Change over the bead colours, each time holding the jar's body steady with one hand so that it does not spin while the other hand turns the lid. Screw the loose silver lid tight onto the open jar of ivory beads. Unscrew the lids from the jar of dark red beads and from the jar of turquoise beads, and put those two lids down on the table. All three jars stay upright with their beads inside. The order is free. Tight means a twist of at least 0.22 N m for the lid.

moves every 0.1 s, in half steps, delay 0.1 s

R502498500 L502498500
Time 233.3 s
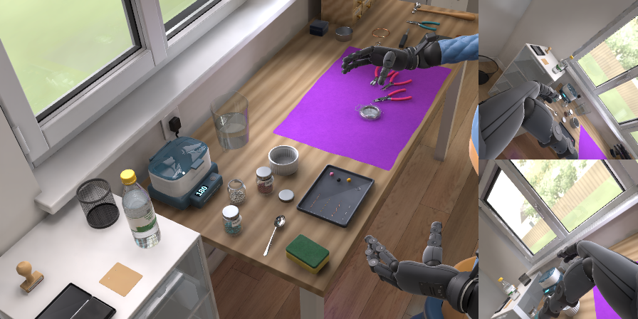C542 R565707564430514430429485569096t517487622i529606624m506607625r482607621e672673542 L554691404500515599596471504096t517513622i529394624m506393625r482393621e654695356

hold
Lr501511502
Lr504542495
Lr505563468
Lr503550450
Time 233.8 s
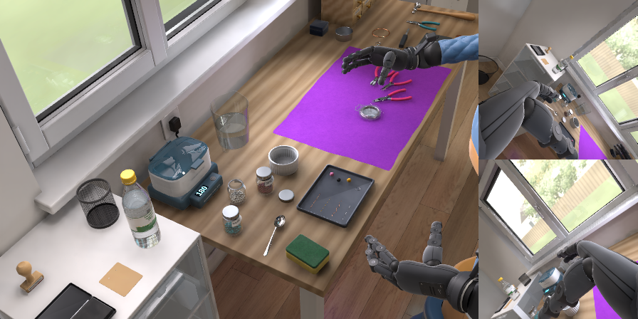C542 R565707565430514430429485569096t517487622i529606624m506607625r482607621e672673542 L554691404500516599596471504096t517513622i529394624m506393625r485424620e654695356

Lr501523457
hold
Lr500501493
Lr500499496
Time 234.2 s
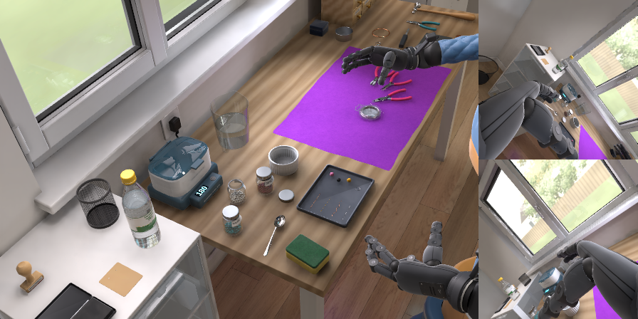C542 R565707565430514430429485569096t517487622i529606624m506607625r482607621e672673542 L554691404500516599596471504096t517513622i529394624m506393625r487461571e654695356

Lr500499497
Rr501490501 Lr500499498
Rr504458495
Rr505437468
Rr503450449
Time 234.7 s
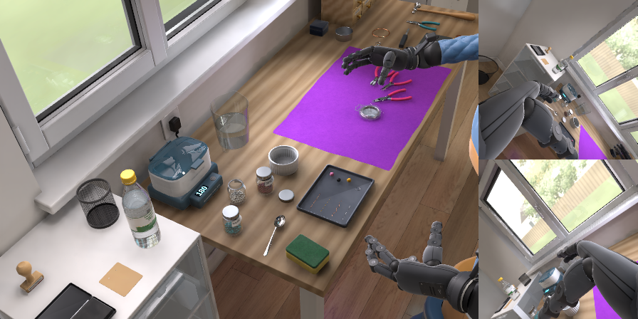C542 R565707565430514430429485569096t517487622i529606624m506607625r484590622e672673542 L554691404500516599596471504096t517513622i529394624m506393625r487460567e654695356

Rr501478455
hold
Rr500500492
hold
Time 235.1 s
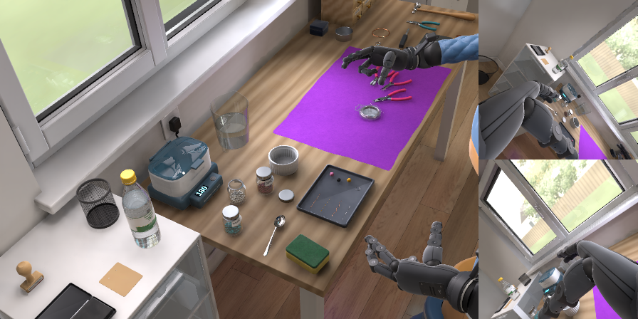C542 R565707565430514430429485569096t517487622i529606624m506607625r487540570e672673542 L554691404500516599596471504096t517513622i529394624m506393625r487460567e654695356

L500500500
L497504505500500498500
L492510512498498492500
L487520519497498486500e484500499
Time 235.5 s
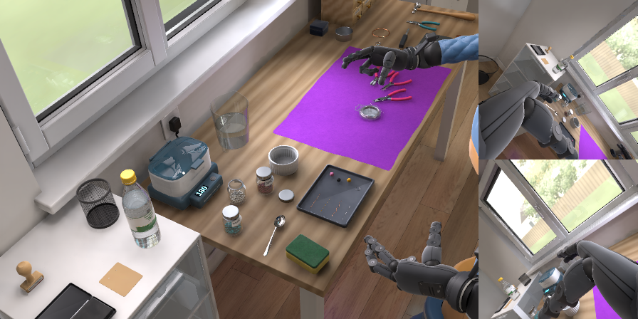C542 R565707565430514430429485569096t517487622i529606624m506607625r487540567e672673542 L554691405500516599596471504096t517513622i529394624m506393625r487460567e653695356

L481530528497498482500e475500499
L476536535494496479500e469500500
L473542542492494477500e466498502
L472550546489492476500e460496504
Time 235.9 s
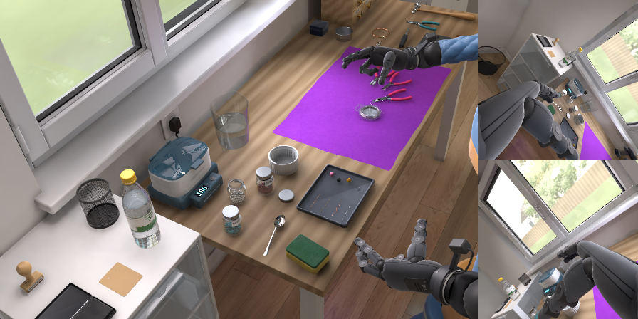C542 R565707565430514430429485569096t517487622i529606624m506607625r487540567e672673542 L550698411501519598591459507096t517513622i529394623m506393625r487460567e648695356

L471556548485490474500e456496502
L469560549481486475500e452494503
L470562546480484479500e448492504
L471562540477484484500e448490504
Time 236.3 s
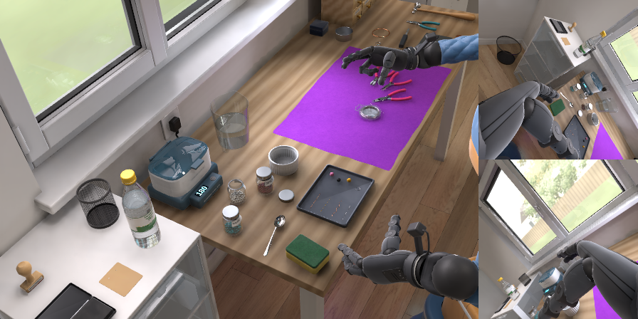C542 R565707565430514430429485569096t517487622i529606624m506607625r487540567e672673542 L543711422498529596580443519096t517513622i529394623m506393625r487460567e638694357

L470560534473482489500e444486505
R502496498 L468556526471480495500e444484505
L467550519472478501500e444482505
L465542511473480507500e445480502
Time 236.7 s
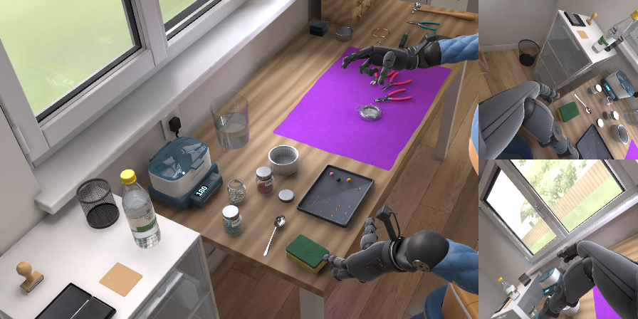C542 R565707565430514430429485569096t517487622i529606624m506607625r487540567e672673542 L535726430489548587571443541096t517513622i529394623m506393625r487460567e626691358

L464534503474482515500e447476502
L465526497476484521500e452476503
L464514493478488525500e454476503
L464508493481492526500e456476502
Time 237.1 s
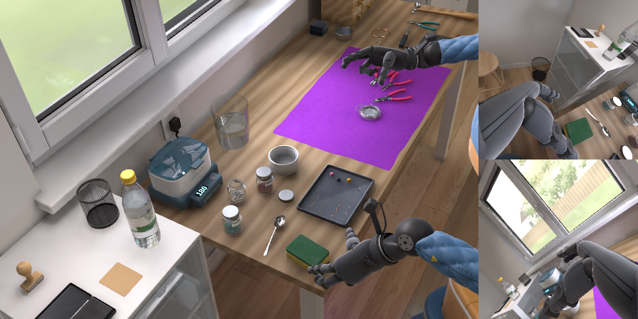C542 R565707565430514430429485569096t517487622i529606624m506607625r487540567e672673542 L526735431472562573569461560096t517513622i529394623m506393625r487460567e614686358

L466502490485496525500e460476502
L471496489486498525500e465476501
L476492490488500525500e471478499
L478490492492502522500e476480501
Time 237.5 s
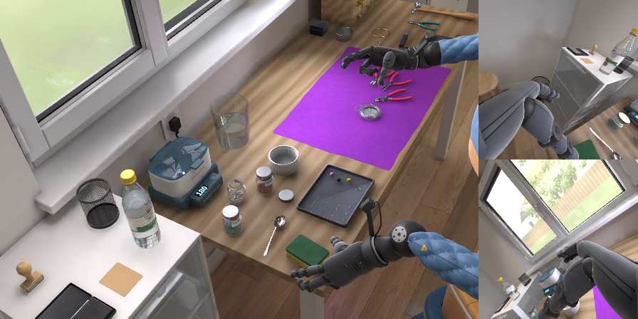C542 R565707565430514430429485569096t517487622i529606624m506607625r487540567e672673542 L518736429457563564573483566096t517513622i529394623m506393625r487460567e605681359

L482492493494504520500e480482500
L487492494495504515500e484486499
L493492495498504509500e490490500
L497494496499502506500e496494499
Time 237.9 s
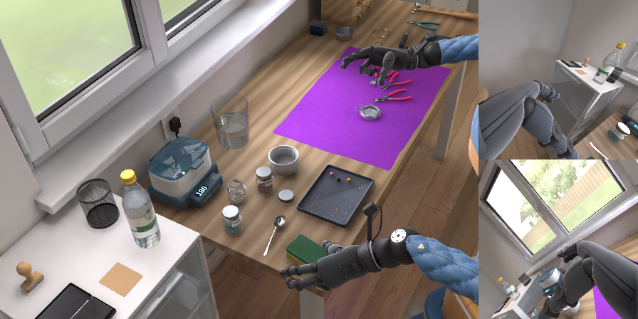C542 R565707565430514430429485569096t517487622i529606624m506607625r487540567e672673542 L513735428449560562576498565096t517513622i529394623m506393625r487460567e601677359

hold
L502498500500500500500
L502496500
hold
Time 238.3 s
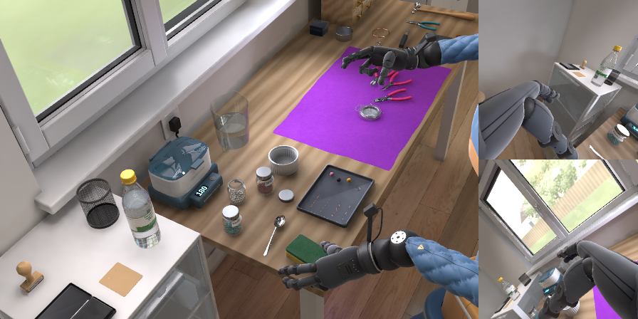C542 R565707564430514430429485569096t517487622i529606624m506607625r487540567e672673542 L512734428448559562577500564096t517513622i529394623m506393625r487460567e600676359

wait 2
L504496497
hold
L504496497
hold
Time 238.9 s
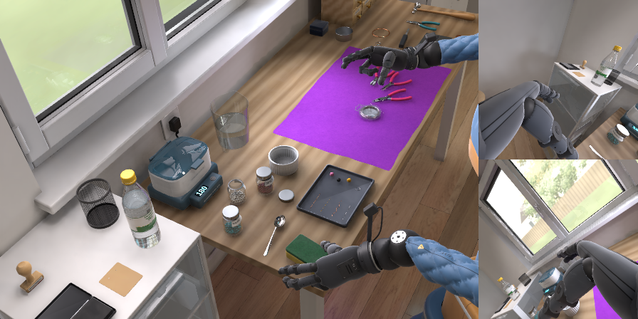C542 R565707564430514430429485569096t517487622i529606624m506607625r487540567e672673542 L512734428448559562577500564096t517513622i529394623m506393625r487460567e600676359

hold
R479504488510496500500
R454510474522494498500
R430516463532492496500
R414522453540488496500
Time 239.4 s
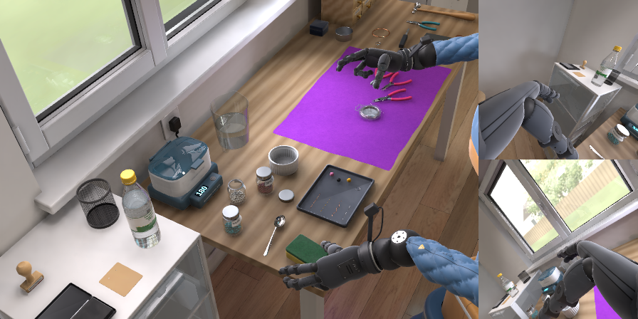C542 R560708562431520430427481566096t517487622i529606623m506607625r487540567e669674544 L513734427448559562577500564096t517513622i529394623m506393625r487460567e600676358

R407524449544486496500
R404524447546488495500e432516527
R404522447546488495500e426512526
R406522447546488495500
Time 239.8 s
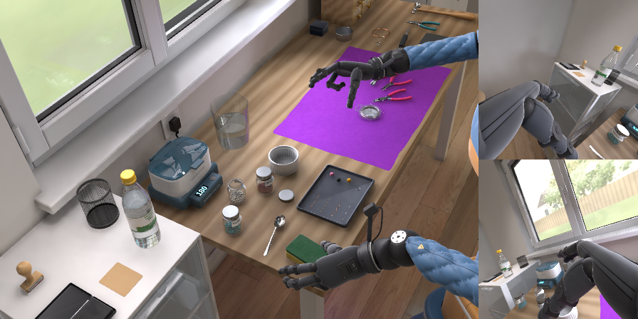C542 R539715552439544434421465549096t517487622i529606623m506607625r487540567e655678550 L512734428448559562577500564096t517513622i529394623m506393625r487460567e600676358

R406524447546488495500
R404526445546488495500
R406524447544488496500
R411522448542488496500
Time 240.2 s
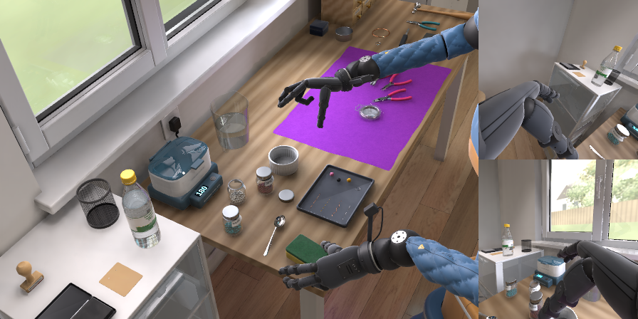C542 R517722540447567448415454527096t517487622i529606623m506607625r487540567e635678557 L513734427448559562577500564096t517513622i529394623m506393625r487460567e600676358

R420520452540488494500
R429518459536490495500
R434518462532492498500
R436518461532492496500e396470487
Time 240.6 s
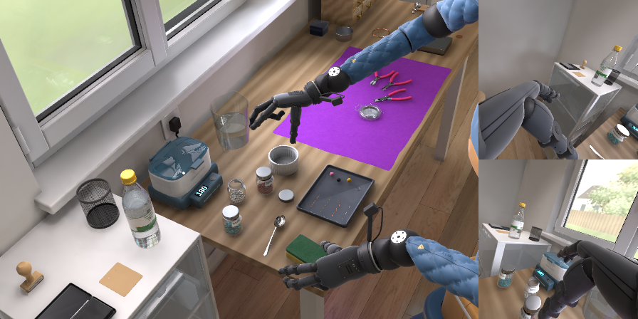C542 R498728531454582466412452505096t517487622i529606623m506607625r487540567e610670563 L512734428448559562577500564096t517513622i529394623m506393625r487460567e600676358

R434518462534492496500e397472475
R438518463532492496500e407478463
R444514464528492497500
R460510473520492498500
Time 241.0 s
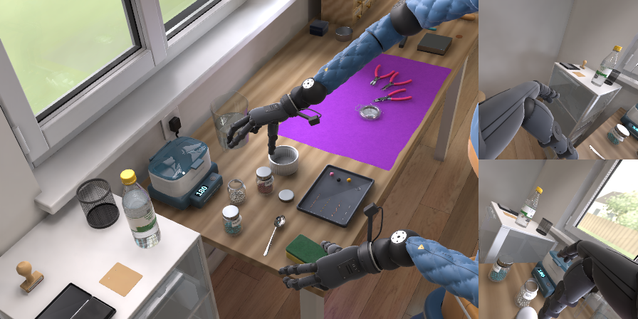C542 R481734523458590486411456486096t517487622i529606623m506607625r487540567e584664556 L512734427448559562577500564096t517513622i529394623m506393625r487460567e600676358

R483502487510496500500
hold
hold
hold
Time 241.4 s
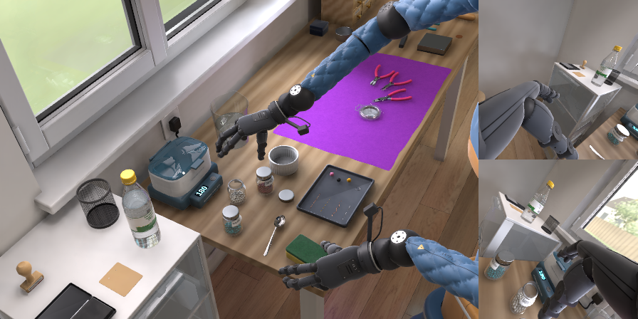C542 R477735521459591492411458481096t517487622i529606623m506607625r487540567e581663554 L512734428448559562577500564096t517513622i529394623m506393625r487460567e600676358

hold
R501496496
R503494495
R506494497
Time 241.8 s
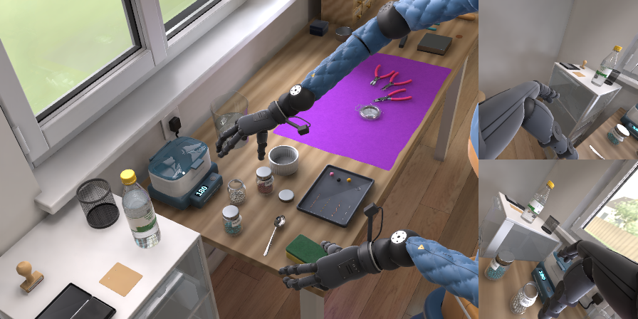C542 R477735520459591491411458481096t517487622i529606623m506607625r487540567e581663554 L512734427448559562577500564096t517513622i529394623m506393625r487460567e600676358

hold
R504496497
hold
hold
R502494500
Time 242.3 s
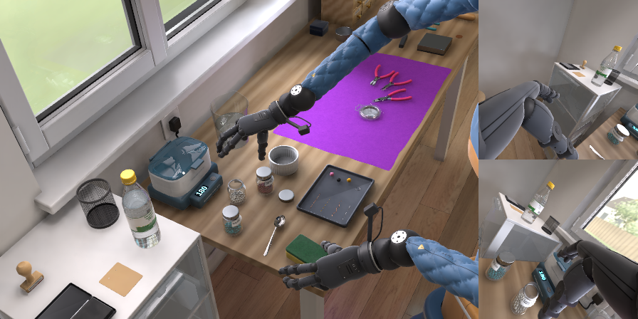C542 R478735520459591491411458481096t517487622i529606623m506607625r487540567e581663554 L512734428448559562577500564096t517513622i529394623m506393625r487460567e600676358

hold
Re494500501 Le498504498
hold
Re495502505 L502496498e497508493
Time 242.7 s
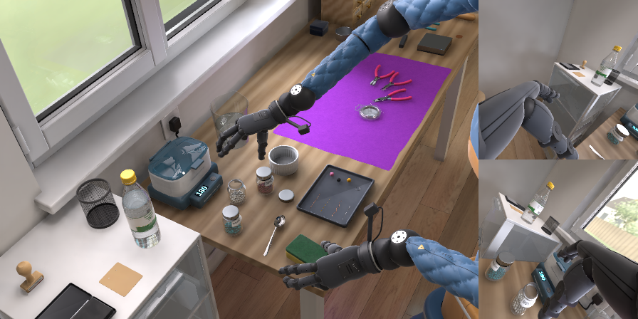C542 R478735520459591491411458481096t517487622i529606623m506607625r487540567e581663554 L513734428448559562577500564096t517513622i529394623m506393625r487460567e600677358

Re494502509 L502494498e494510491
R504496497e494502509 Le494512491
Re494502509 Le495510493
Re494504509 Le494512491
